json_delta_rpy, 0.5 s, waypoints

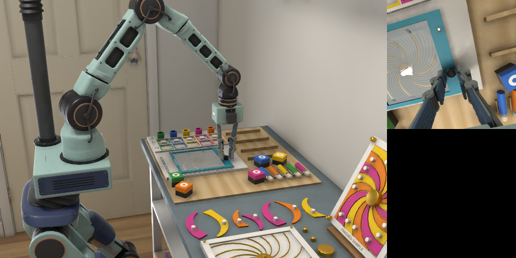R 516 56 53, 0 0 -100, 100 -1 0, 24. Base. Camera -2 -1375 747, 25 90 -37, 96 -27 0

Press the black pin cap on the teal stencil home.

{"arm": {"position": {"x": 0.6, "y": -0.2, "z": 13.0}, "rotation": {"roll": 0.0, "pitch": -0.1, "yaw": 0.0}}}
